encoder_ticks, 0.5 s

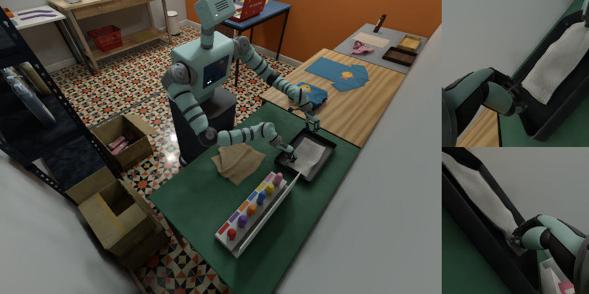R joints 60 22 -58 79 22 -70 84, 632 -15 20, 34 0 -94, 93 17 34, 0, tips 13 49 102, 17 60 105, 3 59 105. L joints 41 36 -23 93 44 -70 46, 632 208 68, 26 -4 -97, -95 16 -26, 19, tips 13 -24 104, 18 -54 105, 4 -55 105. Torso joints 227. Base. Camera 777 -708 848, -42 48 -77, 74 67 1
2730,2303,1383,2943,2303,1255,3003,0,13,49,102,17,60,105,3,59,105,2515,2462,1783,3109,2549,1254,2576,19,13,-24,104,18,-54,105,4,-55,105,227,0,0,2048

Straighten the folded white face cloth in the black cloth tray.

2737,2308,1392,2953,2327,1241,2993,19,12,21,104,17,55,106,3,55,106,2515,2462,1783,3110,2548,1254,2576,18,13,-23,104,18,-55,105,4,-55,105,227,0,0,2048
